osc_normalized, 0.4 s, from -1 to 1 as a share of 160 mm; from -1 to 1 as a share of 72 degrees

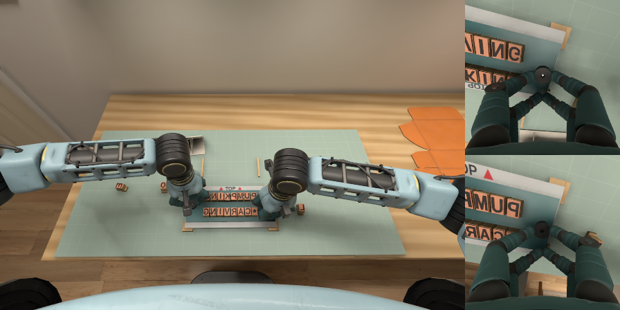R 318 -107 845, 0 1 -100, 23 -97 -1, 19, tips 18 -18 131, 19 17 131, -19 7 127, -19 -6 127. L 354 118 845, 0 0 -100, -22 98 0, 19, tips 19 18 130, 19 -17 130, -19 -7 127, -19 7 127. Base. Head 0 57. Camera 121 0 1431, 54 0 -84, 0 -100 0

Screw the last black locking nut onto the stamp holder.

[0.003, 0.001, -0.001, 0.000, 0.002, -0.020, 0.93, 0.000, 0.000, 0.000, 0.000, 0.000, 0.000, 0.000, 0.000, 0.000, 0.000, 0.000, 0.000, 0.001, -0.002, 0.002, -0.001, 0.001, -0.019, 0.92, 0.000, 0.000, 0.000, 0.000, 0.000, 0.000, 0.000, 0.000, 0.000, 0.000, 0.000, 0.000, 0.000, 0.000, 0.000, 0.000, 0.000]
